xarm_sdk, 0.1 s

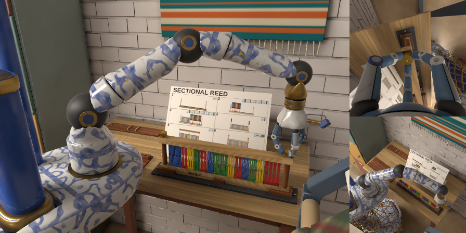R 502 -412 172, -1 -1 -100, -92 39 0, 23, tips 0 -20 146, 17 8 146, -16 10 146. Base. Camera -354 -722 664, 67 63 -39, 67 -74 -3
arm.set_servo_cartesian([502.3, -411.9, 171.7, 179.9, -0.6, -112.9])
arm.set_gripper_position(136)
arm.move_thumb(0.0, -20.4, 146.0)
arm.move_index(16.5, 8.0, 145.7)
arm.move_middle(-16.3, 10.3, 145.9)
base.move(0.0, 0.0, 0.0)

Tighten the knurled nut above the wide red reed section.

arm.set_servo_cartesian([502.0, -411.1, 170.4, 179.5, -0.9, -107.9])
arm.set_gripper_position(152)
arm.move_thumb(0.0, -22.4, 146.0)
arm.move_index(16.8, 8.9, 145.5)
arm.move_middle(-18.3, 11.3, 145.9)
base.move(0.0, 0.1, 0.0)
